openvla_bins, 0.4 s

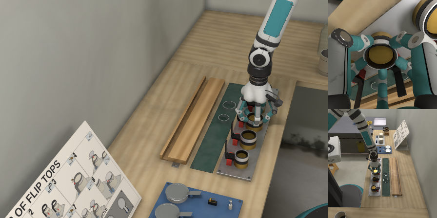R 313 28 1583, 3 80 60, -93 -19 30, 51, tips 0 -36 146, 31 -10 145, 18 25 144, -19 27 145, -35 -11 146. Camera 1834, -4 -80 -60

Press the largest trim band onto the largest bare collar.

127 122 124 128 128 128 89 128 118 131 140 124 132 135 138 132 120 139 132 115 124 132
